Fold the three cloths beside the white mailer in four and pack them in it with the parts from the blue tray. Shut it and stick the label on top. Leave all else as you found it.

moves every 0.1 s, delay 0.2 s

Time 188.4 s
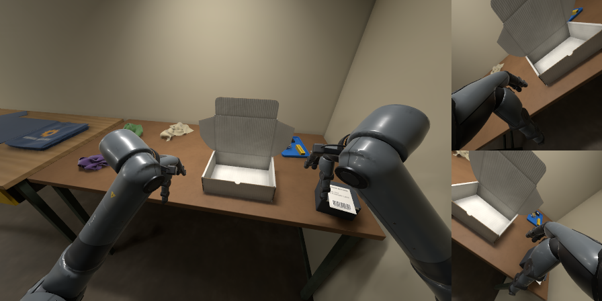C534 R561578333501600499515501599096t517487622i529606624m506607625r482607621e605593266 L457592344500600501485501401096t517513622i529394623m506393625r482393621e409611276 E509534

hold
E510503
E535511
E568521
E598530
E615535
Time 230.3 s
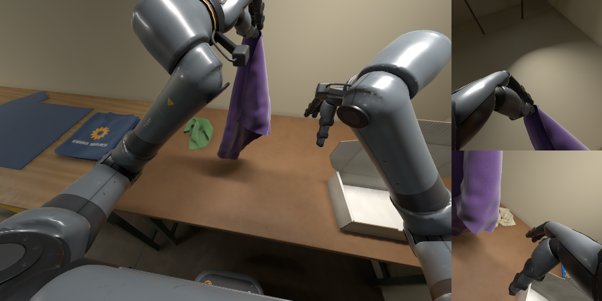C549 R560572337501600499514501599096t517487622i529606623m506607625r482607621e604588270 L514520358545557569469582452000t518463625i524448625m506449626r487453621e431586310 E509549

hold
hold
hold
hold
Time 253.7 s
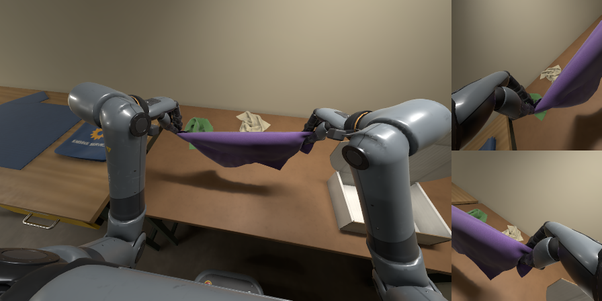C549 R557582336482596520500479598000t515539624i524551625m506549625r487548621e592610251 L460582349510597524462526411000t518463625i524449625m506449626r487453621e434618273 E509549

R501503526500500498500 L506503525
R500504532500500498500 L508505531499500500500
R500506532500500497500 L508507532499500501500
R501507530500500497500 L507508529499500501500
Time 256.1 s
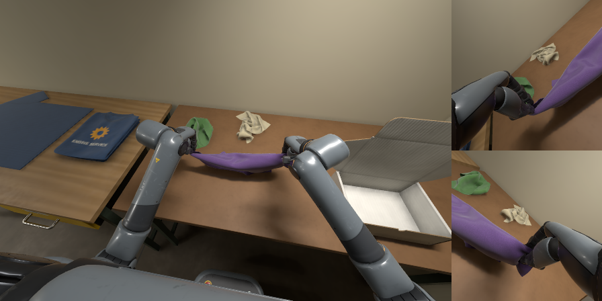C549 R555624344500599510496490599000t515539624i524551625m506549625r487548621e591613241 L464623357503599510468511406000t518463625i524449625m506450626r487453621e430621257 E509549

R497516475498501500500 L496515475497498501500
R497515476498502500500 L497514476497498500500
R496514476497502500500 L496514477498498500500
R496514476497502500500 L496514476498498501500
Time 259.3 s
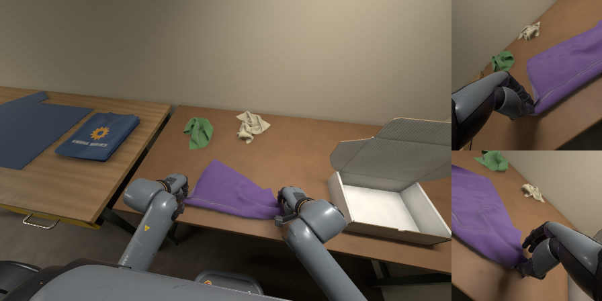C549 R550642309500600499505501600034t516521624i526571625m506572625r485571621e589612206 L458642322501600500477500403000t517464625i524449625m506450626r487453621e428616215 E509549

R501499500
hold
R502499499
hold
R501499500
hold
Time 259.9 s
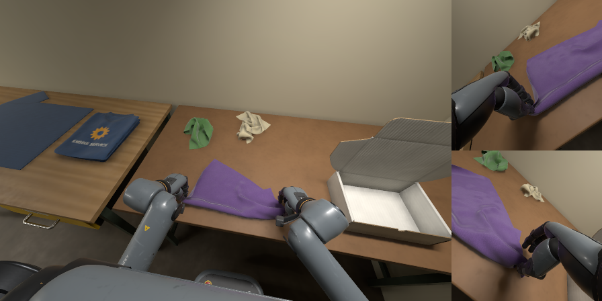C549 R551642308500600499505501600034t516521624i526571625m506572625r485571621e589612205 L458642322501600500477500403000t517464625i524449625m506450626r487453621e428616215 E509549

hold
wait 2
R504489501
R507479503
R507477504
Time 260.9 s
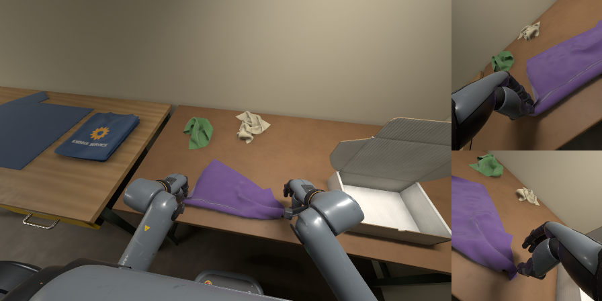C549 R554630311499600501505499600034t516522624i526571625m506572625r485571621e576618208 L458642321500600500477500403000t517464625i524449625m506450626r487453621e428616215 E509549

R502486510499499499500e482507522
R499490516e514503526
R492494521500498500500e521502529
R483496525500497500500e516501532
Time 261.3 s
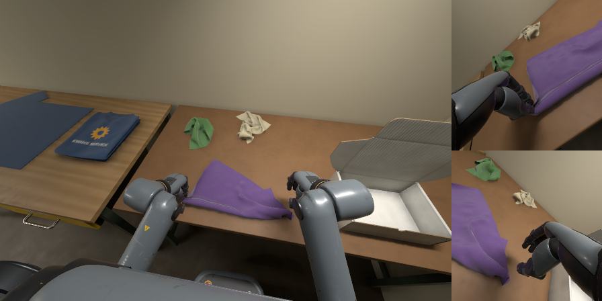C549 R555624315500600500504500600034t516522624i526571625m506572625r485571621e565623216 L459642322501600500477500403000t517464625i524449625m506450626r487453621e428616215 E509549

R474496528500497500500e505502536
R467496530501497500500e502500539 L499500500
R463498532501497500500e505497541
R462498533500497500500e506494544
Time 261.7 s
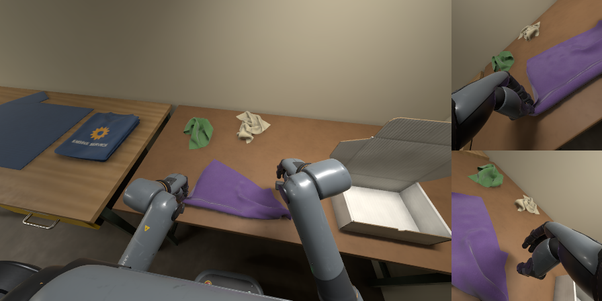C549 R545622327500600500500500600034t516522624i526571625m506572625r485571621e568623232 L459642321501600500477500403000t517464625i524449625m506450626r487453621e428616215 E509549

R460498533500498501500e503491545
R458498531501498501500e500489543
R458499530501497501500e500487541
R460500527500497501500e502484540
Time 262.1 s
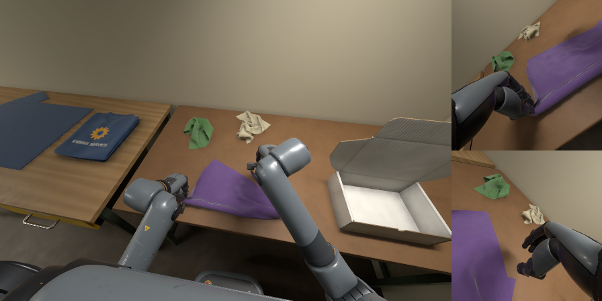C549 R527622341501600500497500600034t516522624i526571625m506572625r485571621e569619251 L458642321500600500477500403000t517464625i524449625m506450626r487453621e428616215 E509549

R464501524500497501500e500484535
R467504522501496501500e499484530
R467508521501496501500e497486526
R467514519501497501500e497485525
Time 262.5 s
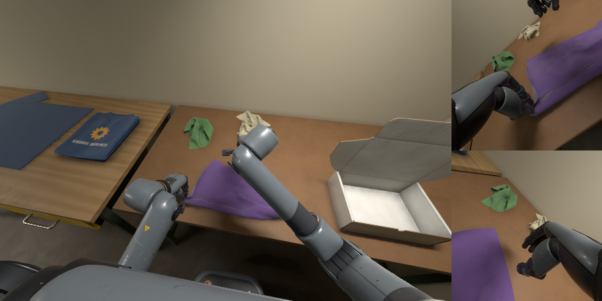C549 R511623351501600500492500600034t516522624i526571625m506572625r485571621e569612267 L458642321500600500477500403000t517464625i524449625m506450626r487453621e428616215 E509549

R467519518500496501500e494487522
R467523518500496501500e494484522
R466525517501496501500e496479525
R470524514501497501500e497478524
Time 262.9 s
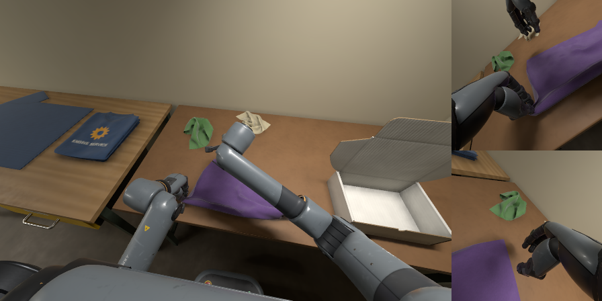C549 R497630360501600500487501599034t516522624i526571625m506572625r485571621e566605278 L459642321500600500477500403000t517464625i524449625m506450626r487453621e428616215 E509549

R477521511500498501500e494485516
R485514506500498501500e493493508
R493506502
hold
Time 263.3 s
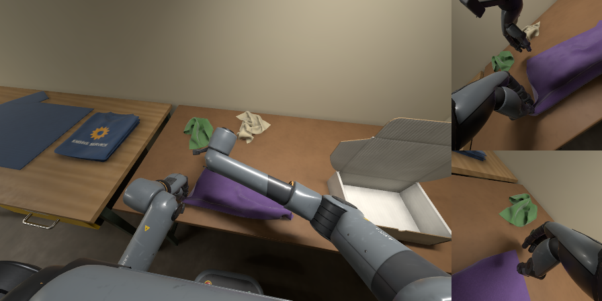C549 R488639365501600500483500599034t516522624i526571625m506572625r485571621e564598286 L459642321500600500477500403000t517464625i524449625m506450626r487453621e428616215 E509549

hold
hold
hold
hold
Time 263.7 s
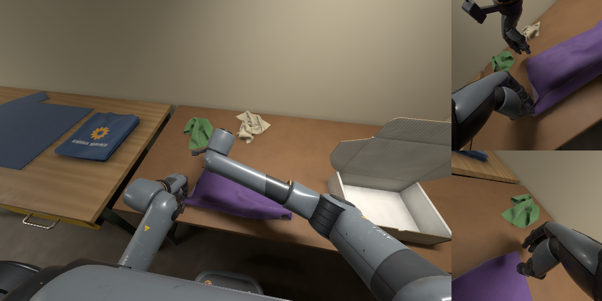C549 R487639365500600500483500598034t516522624i526571625m506572625r485571621e563599286 L458642321501600500477500403000t517464625i524449625m506450626r487453621e428616215 E509549

R499509498500500501500
R499518497
R499522496
R498521496
R499513498
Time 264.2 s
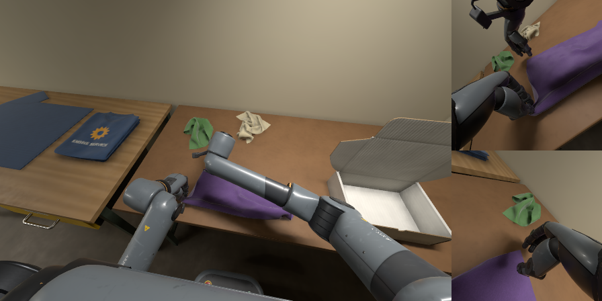C549 R487644364500600500483500598034t516522624i526571625m506572625r485571621e563601284 L458642321501600500477500403000t517464625i524449625m506450626r487453621e428616215 E509549

hold
hold
hold
hold
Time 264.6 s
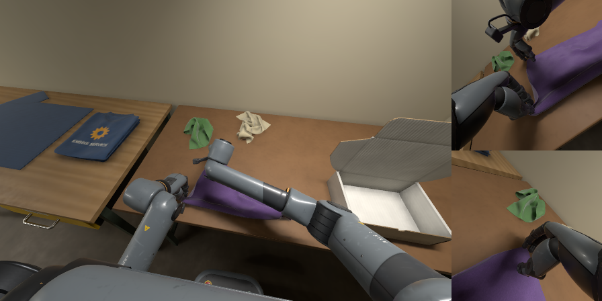C549 R486649363500600500483500598034t516522624i526571625m506572625r485571621e562602283 L458642321501600500477500403000t517464625i524449625m506450626r487453621e428616215 E509549

R500501500
R500503500
R500504499
R500504499
R500504500
R500504500
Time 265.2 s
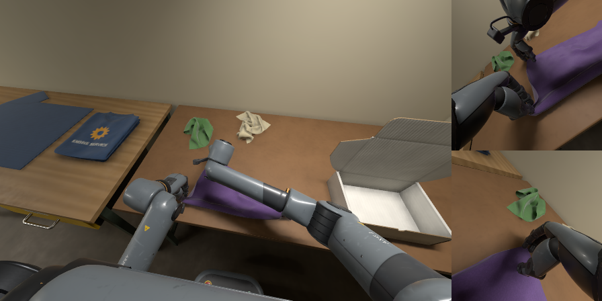C549 R487650363500600500483500599034t516522624i526571625m506572625r485571621e562602283 L458642321501600500477500403000t517464625i524449625m506450626r487453621e428616215 E509549

R500504500
R500504500
R500504500
R500505500
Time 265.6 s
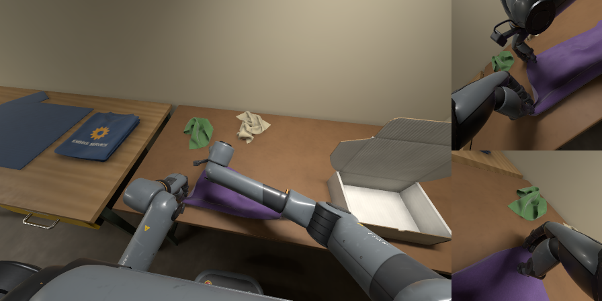C549 R486652363499600500483500598034t516521624i526571625m506572625r485571621e562602282 L458642321501600500477500403000t517464625i524449625m506450626r487453621e428616215 E509549

R500500500t501501500
Ri500501499m500499500
hold
hold
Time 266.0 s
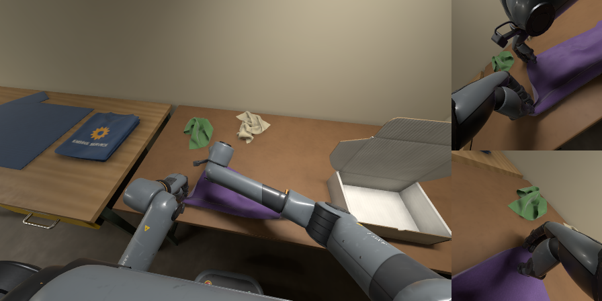C549 R486651363500600500483500598033t517522624i526571625m506572625r485571621e562602283 L458642322501600500477500403000t517464625i524449625m506450626r487453621e428616215 E509549

hold
hold
hold
Rt500506500i500497501m500495500r501494500
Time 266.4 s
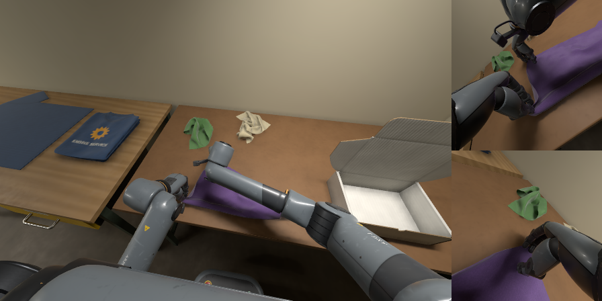C549 R486651363500600500483500598033t517522624i526572624m506571624r485571621e562602282 L458642321501600500477500403000t517464625i524449625m506450626r487453621e428616215 E509549

R500502500
Ri500496500m500495500r501494499
Rt500505500i499494500m500495500r501494499
R500503500t500505500i499494500m500495500r501494500
Rt500506500i499495500m500495500
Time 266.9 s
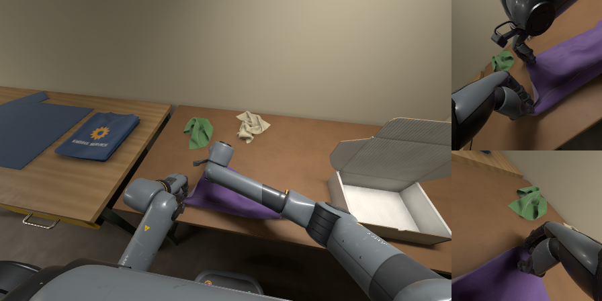C549 R486652363499600500483500598021t517528624i525566625m506564625r486562621e562602283 L458642322501600500477500403000t517464625i524449625m506450626r487453621e428616216 E509549

Rt500506500i499494500m500495500r500495500
Rt500507500i499494500m500495500r500494500
Rt500507500i499494500m500495500
Rt501508499i499493499m500495500r500495500
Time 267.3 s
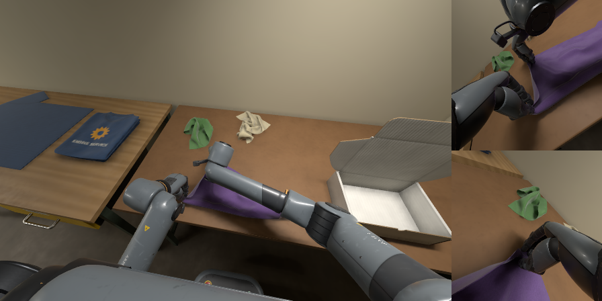C549 R486651363499600500483500598009t516533624i525559625m506558625r487556621e562602283 L458642322501600500477500403000t517464625i524449625m506450626r487453621e428616216 E509549

Rt501508499i499493500m500495500r501494500
Rt501508499i499494500m500494500r501494500
Ri499493499m500494500
Rt500507499m500494499
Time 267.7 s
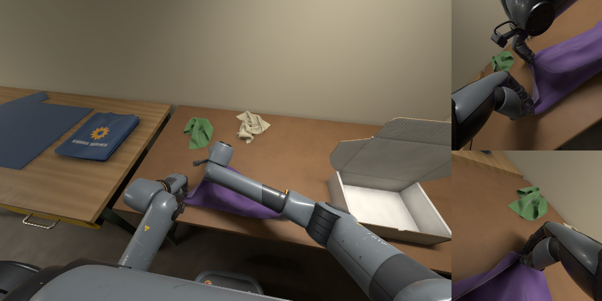C549 R486651363499600500483500598000t517540624i524552625m506552625r487549621e562602282 L458642322501600500477500403000t517464625i524449625m506450626r487453621e428616215 E509549

R501504500t500508497i500495498m500498498
Rt502519493i499490496m500495497
R501503500t504529487i499484493m500492496
Rt505531485i499483492m500490495
R501503500t505530486
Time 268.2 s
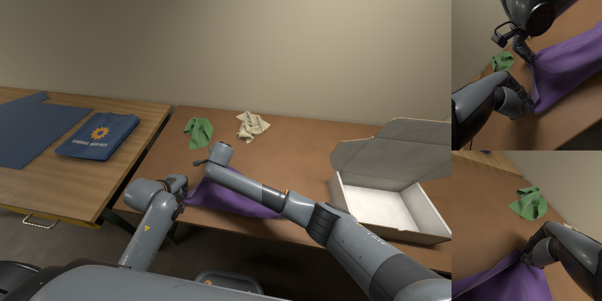C549 R486652363499600500483500598000t516542624i524549625m506551625r487548621e562602283 L459642322501600500477500403000t517464625i524449625m506450626r487453621e428616216 E509549

hold
hold
hold
R501504500
hold
R501503500
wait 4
R501504500
hold
R501503500
hold
hold
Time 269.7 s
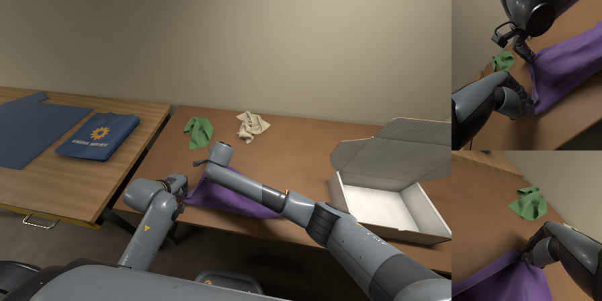C549 R486652363500600500483499598000t516542624i524549624m506551625r487548621e562602282 L459642322501600500477500403000t517464625i524449625m506450626r487453621e428616215 E509549

R505495499500499501500 L501496501
R509484497500498502500 L503492502
R514471497499497502500 L506487504
R518463496499497502500 L507483505
R521461495500497503500 L509479506
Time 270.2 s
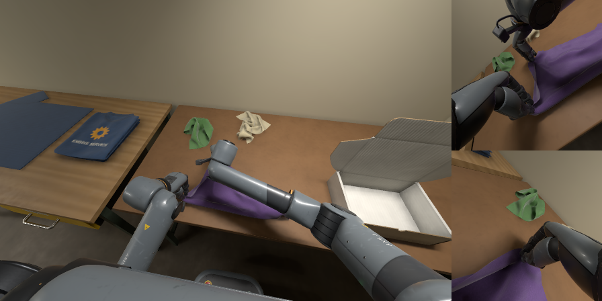C549 R490645362498600500480500598000t516543624i524549624m506551625r487548621e567602282 L460639322501600500477500403000t517464625i524449625m506450626r487453621e429617217 E509549

R523462495500497503500 L510477508500499499500
R526463496501499504500e527493496 L512474511502499498500
R530465497502502504500 L513472514503499496500e519509523
R533466497503503504500 L515469516503499495500e524509527
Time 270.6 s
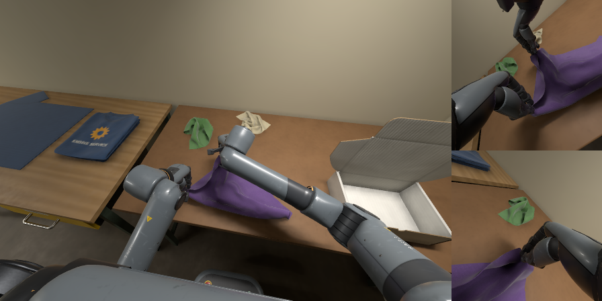C549 R499629360493600501477497597000t516543624i524549624m506551625r487548621e578600280 L464629326502600501478502402000t517464625i524449625m506450626r487453621e431621226 E509549

R534467497503502505500 L517467518503498495500e510507536
R533468497503502505500 L518466521503498495500e489503545
R532468499503503504500 L517466522503499495500e487500549
R530468500503503504500 L516466523504499495500e493497548
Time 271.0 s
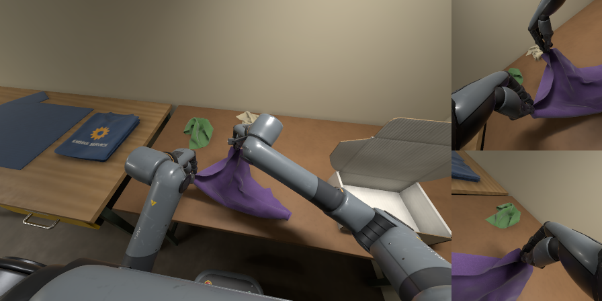C549 R513615359485599506481491598000t515543624i524549624m506551625r487548621e589598275 L471615334510599506481508402000t517464625i524449625m506450626r487453621e434623242 E509549

R528469499503503504500 L516466523504499495500e497495545
R526468499504505503500 L516466523504498495500e502493542
R523467501505507502500 L515467523505497496500
R520467503506508502500 L515467524506497497500
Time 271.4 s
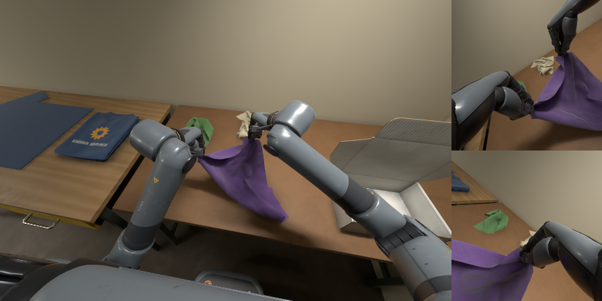C549 R525601359480597512487485598000t515543624i524549624m506551625r487548621e597596271 L478600344517598512484515402000t517464625i524449625m506450626r487453621e433621262 E509549

R519467504506508501500 L515467525506498497500
R519467505506508501500 L514468525506498497500e508487534
R518467506506508501500 L514467525506497497500e503484534
R515467506506507501500 L513467525506497497500e501482533
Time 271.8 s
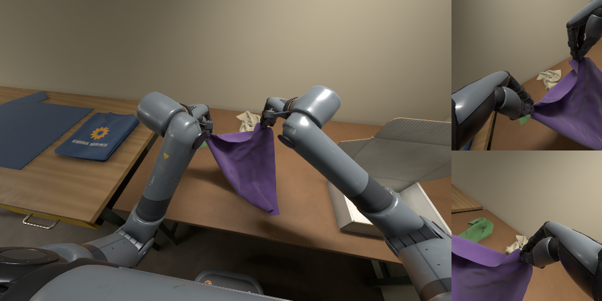C549 R535585362480595525501475597000t515543624i524549624m506551625r487548621e599593271 L486584357521595522489524404000t517464625i524449625m506449626r487453621e438616278 E509549

R513465507506508501500 L512466525507497496500e505482531
R511465508506508501500 L510466524507498497500
R509465510507507501500 L508465524507498497500
R508464511508506501500 L508464523507498497500
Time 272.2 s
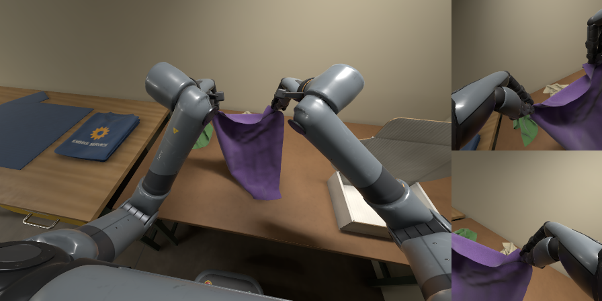C549 R541569366482592536512466593000t515543624i524549624m506551625r487548621e600589275 L491569368524592531493534406000t517463625i524449625m506449626r487453621e441608292 E509549

R508463511508506501500 L507463521508498497500
R506463512507505501500 L506463520508498497500
R505463513507505500500 L505464520507498497500
R504469511506505500500e498484512 L504470516506499498500
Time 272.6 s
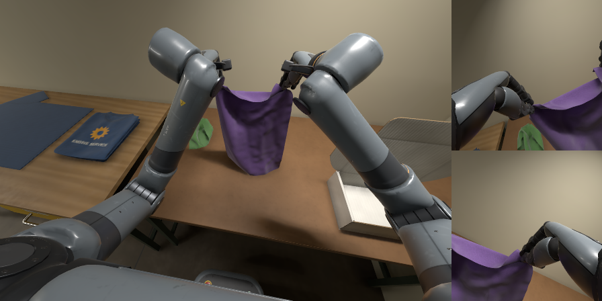C549 R543555371484588546520458588000t515543624i524549624m506551625r487548621e598583281 L493554376526588540497542409000t517463625i524448625m506449626r487453621e445599302 E509549

R502478508505503501500 L503478512505499499500
R501488504503502500500 L501488506503499499500
hold
R500500500501500500500
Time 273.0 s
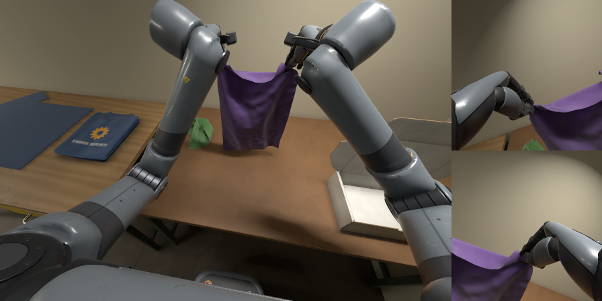C549 R545545375486584552524452584000t515543624i524549624m506551625r487548621e597578285 L495544382527584546500548412000t517463625i524448625m506449626r487453621e447593306 E509549

hold
R500500500
hold
hold
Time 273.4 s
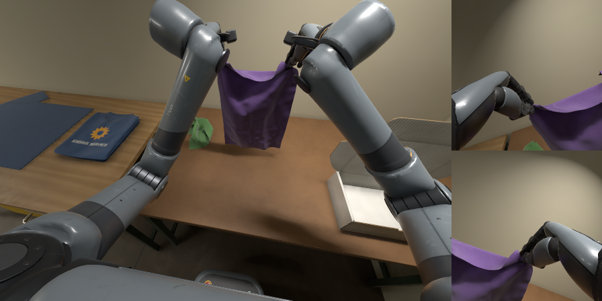C549 R545545375486584553524451584000t515543624i524549624m506551625r487548621e597578285 L495545382528584546500548412000t517463625i524448625m506449626r487453621e447594306 E509549

hold
hold
hold
hold
